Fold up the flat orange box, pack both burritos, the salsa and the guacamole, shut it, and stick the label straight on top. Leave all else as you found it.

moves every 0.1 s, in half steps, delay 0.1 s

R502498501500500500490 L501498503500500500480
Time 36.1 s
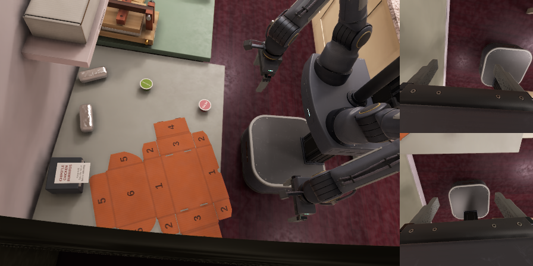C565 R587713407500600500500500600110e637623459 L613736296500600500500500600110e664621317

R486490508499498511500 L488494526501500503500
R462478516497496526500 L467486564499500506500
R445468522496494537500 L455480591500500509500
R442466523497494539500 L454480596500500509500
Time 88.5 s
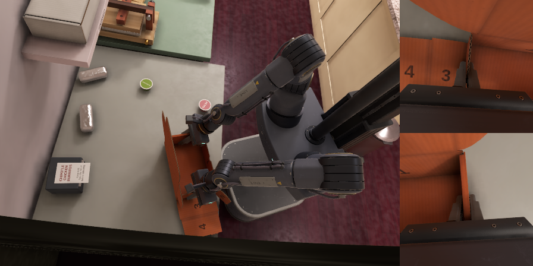C565 R519758356444582488477499597009e594646379 L529758302464593488471502596002e607651297

L506436506507504488500
L519404511511506481495
L540402515515506476500
L561430509514504474500
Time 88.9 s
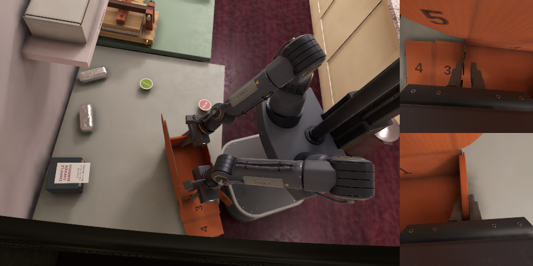C565 R520759354445582485475501597009e594646379 L532744303473596490474502597022e611649294

L583472511511502476500
L575494509506500485500
L536500506
hold
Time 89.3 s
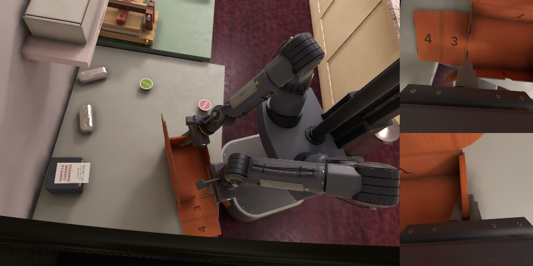C565 R520759354445582488476499597008e593646380 L546739304486599496476500597000e621644290

L501500503501500498500
hold
hold
R501500503500500500500
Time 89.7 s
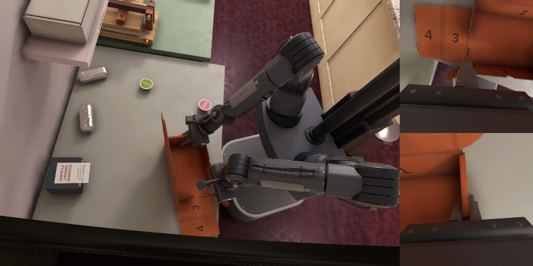C565 R520759355444582488478499597008e593646380 L546739304486599497476500597000e622644290

hold
hold
hold
hold
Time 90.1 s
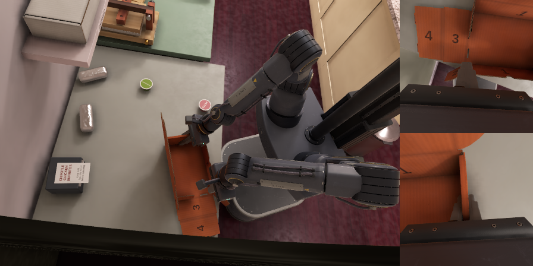C565 R520759356445583488478499597008e592646382 L546739304486599497476500597000e622644290

R499502502 L548506499502502492500
R499504502 L594514499504502484500
R499508502 L601524498503502481500
R499510502 L585538499502504483500
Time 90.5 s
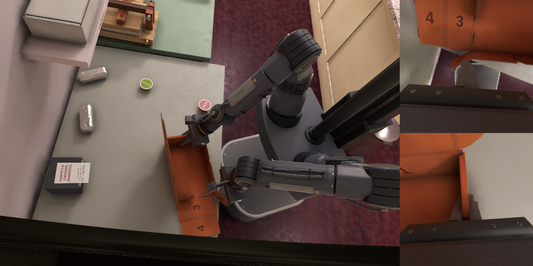C565 R520759355446583488477499597008e591646382 L561741304495600499477500597000e628642288

L552568501
L513586498
L486572476
L468542455
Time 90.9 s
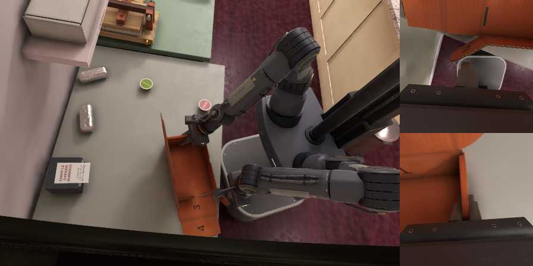C565 R520759355446583488477499597008e591646384 L566757302500600500478500598000e622645287

L446516445
R497510501 L429502454
L417498477502500501500
L414498508506500501500
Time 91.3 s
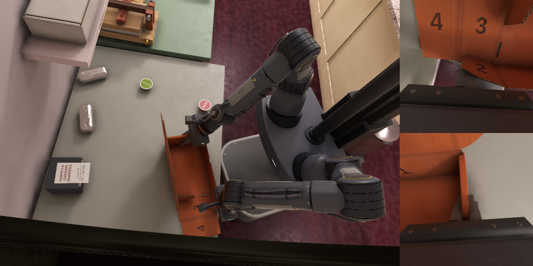C565 R520759356446583488478499597008e591646383 L554759293500600500478500598000e616650284

L422498542510500503500
L440498568516500504500
L469498586518500505500
L498500590518500505500
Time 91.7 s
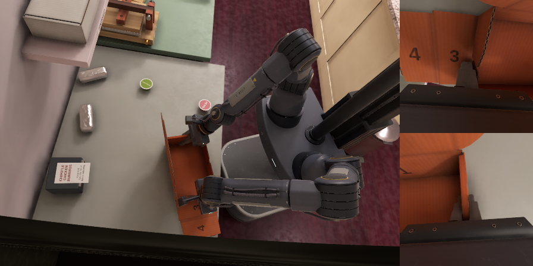C565 R520759356446583488478499598008e591646383 L539759303498600510478490597000e605657285

L535498583518500505500
L556498569516500504500
L541498538
L517500514
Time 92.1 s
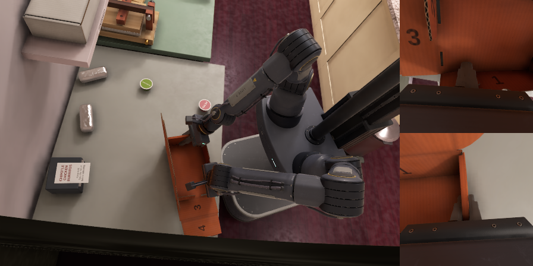C565 R520759355446583487475499597008e592646383 L546759319495598521478479595000e608654286

L506500506
hold
hold
hold
hold
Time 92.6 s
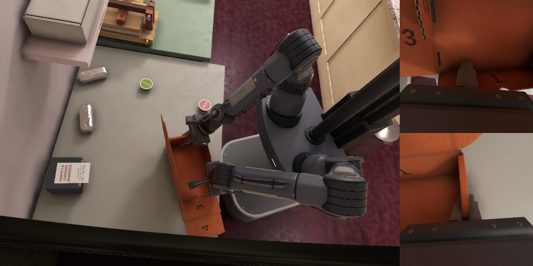C565 R520759355446583486475500597008e592646383 L547759319495598521478478595000e609654286

R493506505 L480486478492496507500
R493504505 L460468453484492516500
R494500503 L462452445480490521500
R493498505 L477444451480492521500
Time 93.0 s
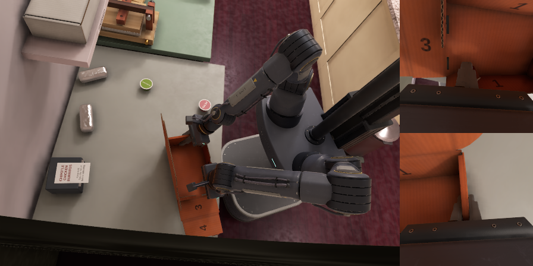C565 R520759355446583488477499597008e592646382 L541753311484598511476485596000e612651288

R481498514 L490434456479496518500e545466509
R469498527 L494430458480498519500
R464498533 L472446451491498516500
R460498535 L446462441503498511500
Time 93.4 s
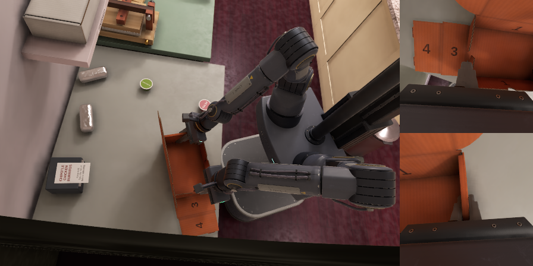C565 R515759359446583488478499597008e588646386 L537740301471596499475493597000e621645289

R459498533 L433472431510498508500
R463498534 L440476440510498508500
R460498535 L462484461
R461498533
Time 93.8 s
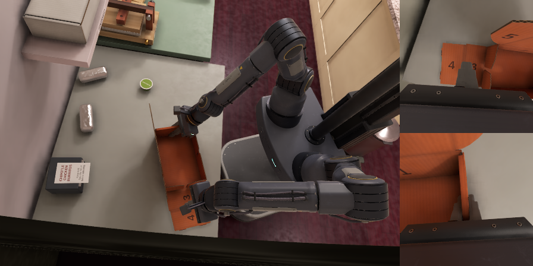C565 R508759365446583488477499597008e582647394 L524735289467594505474486596000e617650283

R463498534
R464498533
R476498523
hold
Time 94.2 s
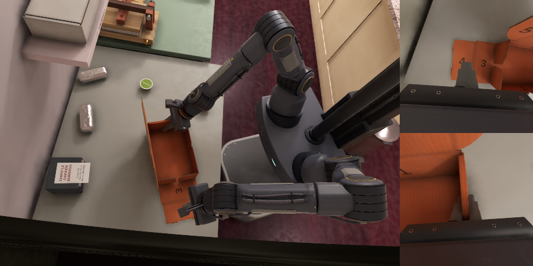C565 R502759370446583488477499597008e577649400 L524735289467594504474486596000e617650283

hold
hold
R496500507485500499500
R495502509471500495500 L500500496502500501500
R497504510464502494500 L498502470506504501500
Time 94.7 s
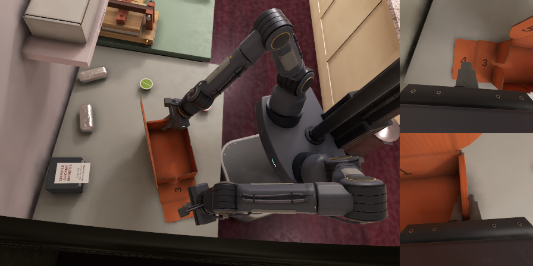C565 R501759371447583482477506597008e574650409 L524735289466594504474486596000e617650283

R497504510464502494500 L496512445512506502500
R495504509479500497500 L496536457511504501500
R496504507493500501500 L496560486506502501500
L496576507502502501500
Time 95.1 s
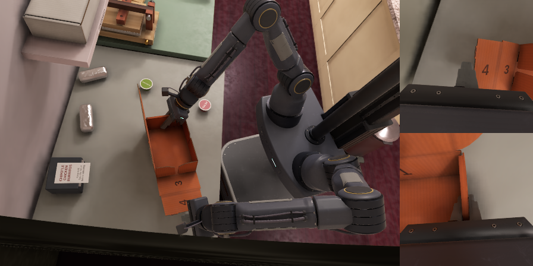C565 R501759371451580466479527594008e571654425 L523740281466593512477479595000e615655276

L498570512
R497504505501500503500 L499514515
R498504504504500505500 L500456513
R498506504513500505500 L500454513
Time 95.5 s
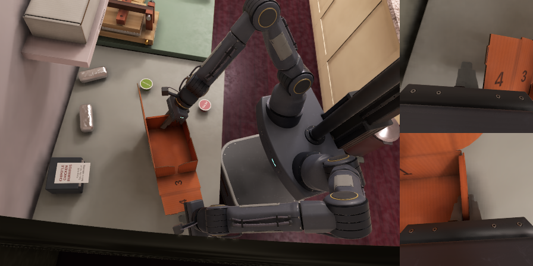C565 R501759372451580467478526594008e571653423 L523749283466593513478479595000e613657276

R499506502523500508500 L498480512500500500540
R499506502529502509500 L495496522500500500540
R497506501527502508500 L492496535502500501540
R497508501521500507500 L492480560506500501540
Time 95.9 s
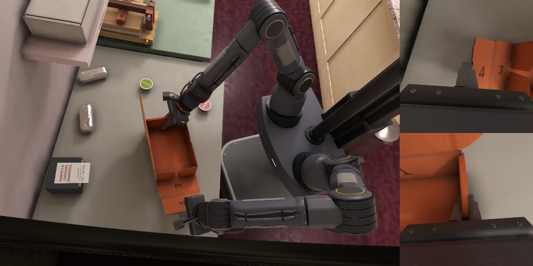C565 R501759371447583481478507597008e576649405 L522744287465593512477479595000e612655279

R496512503512500507500 L493468583512500502540
R498516504 L494468595518500505537
R498520504501502503500 L492480589522500505500
R497520505 L488496589528502506500
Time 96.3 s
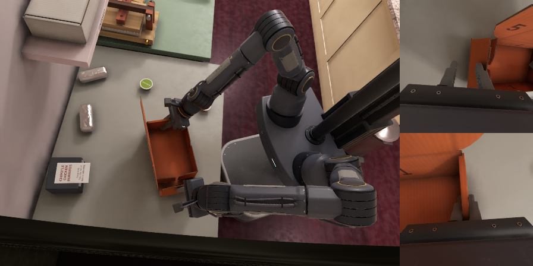C565 R501759371445583487476499597009e577649401 L520738303463590521478469592050e613653281

L485514585531502506500
L488528568525500505500
L490536552516500504500
L496530528494500499500
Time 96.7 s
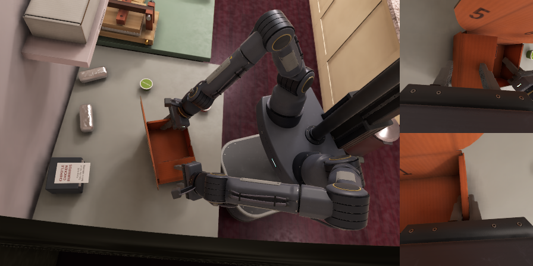C565 R501759371446583487476499597009e577649401 L517742319459583538479451584052e608658279

L500522509474502493500
L501516503466502491500
L501514503464500491500
L501512503464500491500
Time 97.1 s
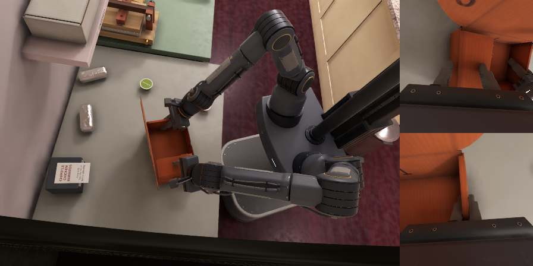C565 R502759371446583487476499597009e577649401 L516746322463590524478467592051e604655292

L502512501464500491500
L500512500464500491500e481500565
L500510500464500491500
L501506498478500495500
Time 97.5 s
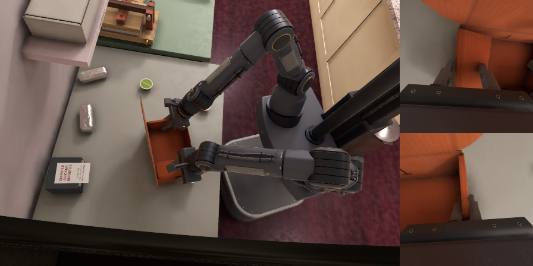C565 R502759371446583487476499597009e577649401 L516748322468595503477489597051e601654303

L501502498492500498500
hold
hold
L499508493498500504479
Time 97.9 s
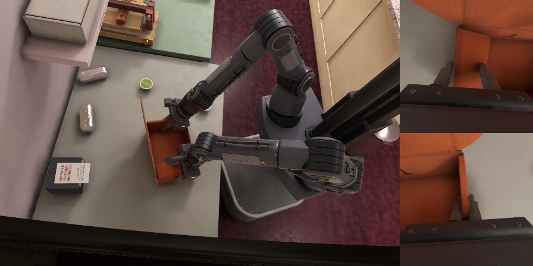C565 R502759371446583487476499597009e577649401 L516749322470595494477499597052e600655308

L497516489496500507500
L494520485497498510500
L492522486497498510500
L491524488496498511500
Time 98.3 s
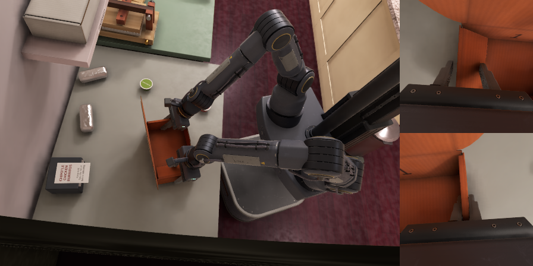C565 R502759371446583488477499597009e577649401 L516752321466594493477499597047e600655308

L487524491496500511500
L486526492496500511500
L486524492495500513469
L493510492494500524500
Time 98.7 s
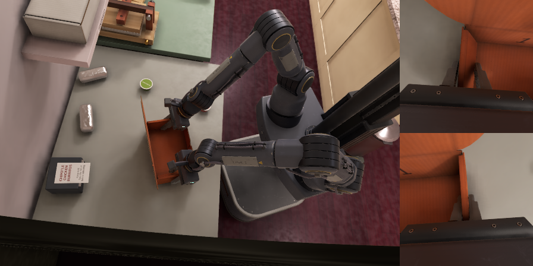C565 R502759371446583488477499597009e577649401 L513757319459591490476500597031e598656311

L496502486492498532500
L499500486491498525500
L498500487
L500498487
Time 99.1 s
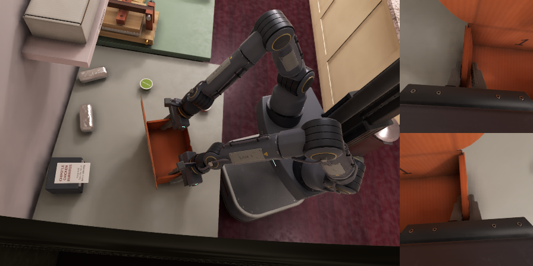C565 R502759371446583488477499597009e576649401 L513757318443582489477498597016e601653321

L499498486
L500498488
hold
hold
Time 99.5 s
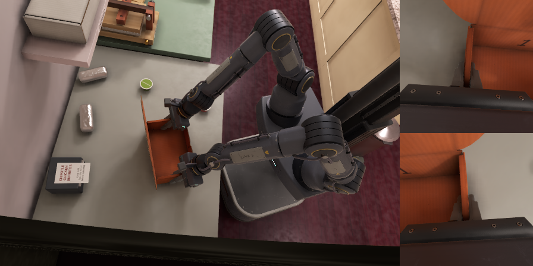C565 R502759371446583488478499597009e577649401 L513756317443581487477499597008e601653322

L497506496499498502497
L497516496
L499530497
L499540497500498500508
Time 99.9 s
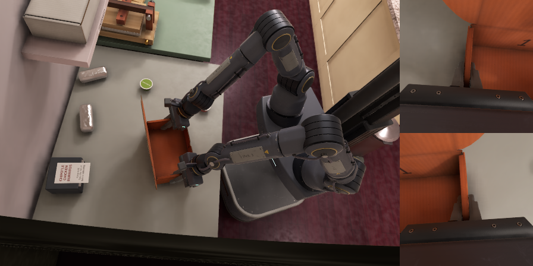C565 R502759371446583488478499597008e576649401 L513756317443581487477500597008e601653322

L499544497
L497530496499496502508
L497528496499498502500
hold
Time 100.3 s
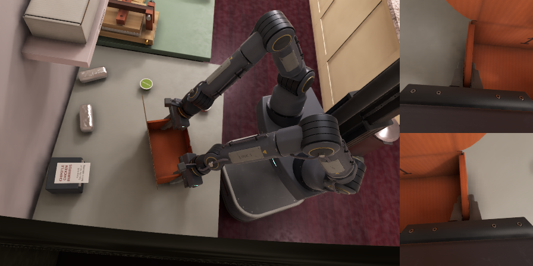C565 R502759371446583488478499597008e576649400 L513759317444582487477500597009e599654322

hold
hold
R498502499500500500500 L498502499500500500500
hold
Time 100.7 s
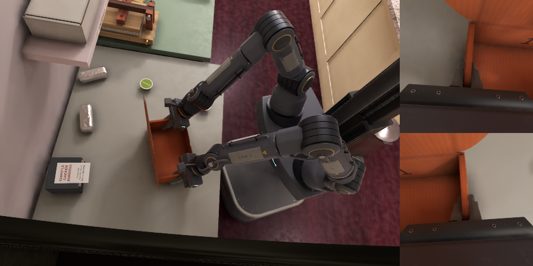C565 R502759371446583488478500597009e577649401 L513759317445583488477499597009e600654321

hold
hold
R502498501500500500500 L502498501500500500500
hold
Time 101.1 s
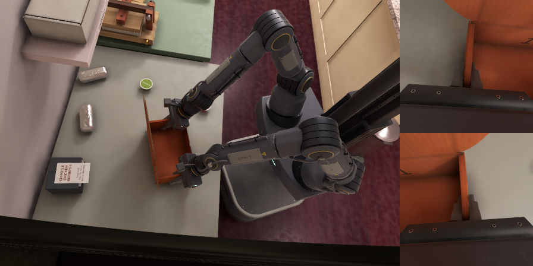C565 R501759371446583488478499598008e577649401 L513759317446583488477500597009e600654320

hold
hold
R502498501500500500518 L502498501499500502517
hold
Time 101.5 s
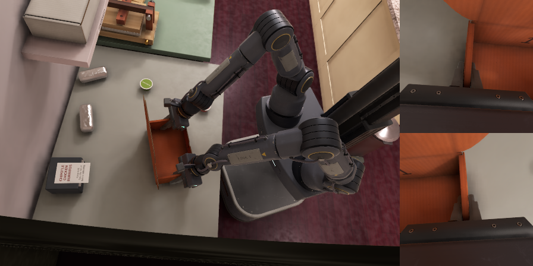C565 R501759371446583488478499597008e577649401 L513759317446583488477500597009e600654320

hold
hold
hold
hold
